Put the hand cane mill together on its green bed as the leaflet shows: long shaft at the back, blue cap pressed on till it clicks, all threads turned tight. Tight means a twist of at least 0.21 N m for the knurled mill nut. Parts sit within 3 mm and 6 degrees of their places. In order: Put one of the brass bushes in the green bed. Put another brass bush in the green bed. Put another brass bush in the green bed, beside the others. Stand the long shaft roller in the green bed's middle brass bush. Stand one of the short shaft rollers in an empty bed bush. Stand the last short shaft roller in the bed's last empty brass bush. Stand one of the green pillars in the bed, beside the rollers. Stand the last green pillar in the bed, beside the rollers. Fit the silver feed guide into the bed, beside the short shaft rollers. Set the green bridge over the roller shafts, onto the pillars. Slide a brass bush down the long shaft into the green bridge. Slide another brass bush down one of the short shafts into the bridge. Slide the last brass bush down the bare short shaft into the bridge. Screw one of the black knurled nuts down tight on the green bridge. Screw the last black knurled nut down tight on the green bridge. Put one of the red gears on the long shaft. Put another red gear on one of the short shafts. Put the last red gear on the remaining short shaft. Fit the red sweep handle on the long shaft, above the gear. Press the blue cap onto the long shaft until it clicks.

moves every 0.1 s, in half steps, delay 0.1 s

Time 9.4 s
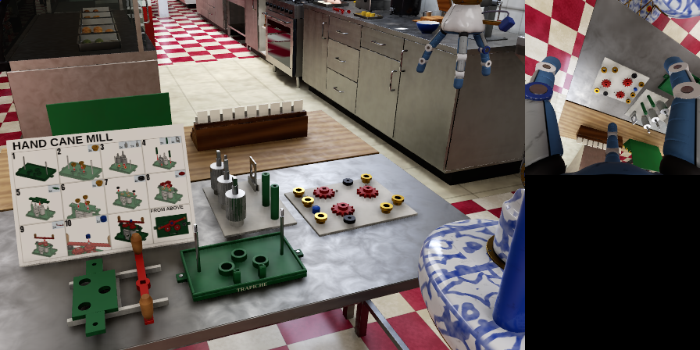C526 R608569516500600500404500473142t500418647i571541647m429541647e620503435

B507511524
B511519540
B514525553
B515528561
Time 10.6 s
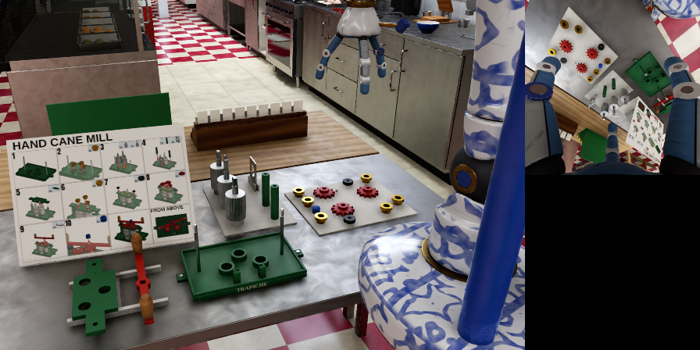C526 R550569508500600500417500444142t500418647i571541647m429541647e587503436

B530521500
B534524499
B535525500
B531522500
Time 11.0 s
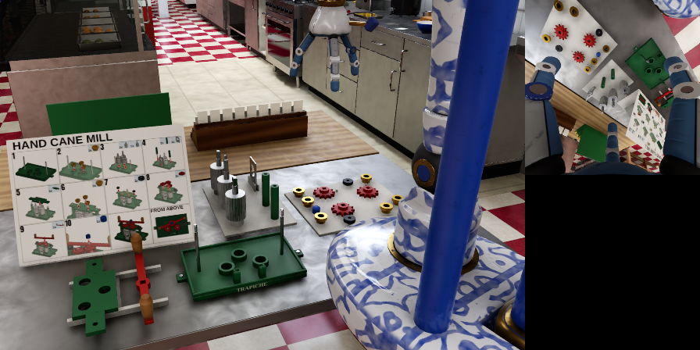C526 R536569514500600500417500444142t500418647i571541647m429541647e573503441

B523516500
B513509500
hold
hold
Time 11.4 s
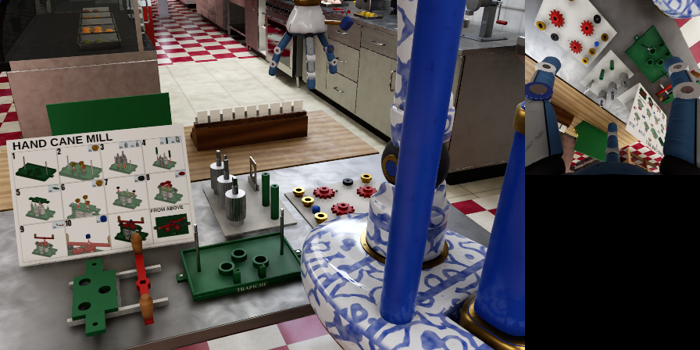C526 R524569518500600500417500444142t500418647i571541647m429541647e562503446

hold
hold
R504498502t500503500i498499500m502499500
R511496502t500508500i493496500m507496500
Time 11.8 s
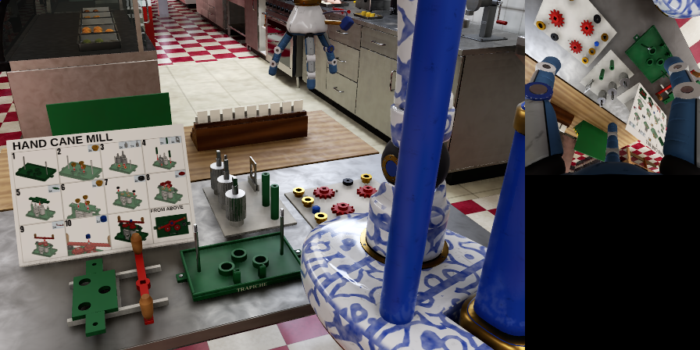C526 R524569518500600500417500444142t500418647i571541647m429541647e562503446

R515504504500502500500t500512500i490494500m510494500
R519516506t500510500i491495500m509495500
R524524507500502500500t500508500i491495500m509495500
R526528506500502500500t500506500i491495500m509495500
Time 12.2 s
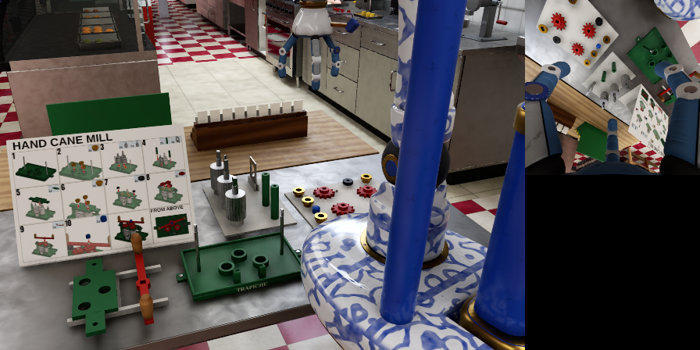C526 R528571519500600500417500445124t500430647i561535647m439535647e562503446

R521532505500502500500t500505500i491495500m509495500
R518538505500502500500t500506500i491495500m509495500
R515548504500504500500t500507500i491495500m509495500
R514556503502504499500t500508500i491495500m509494500
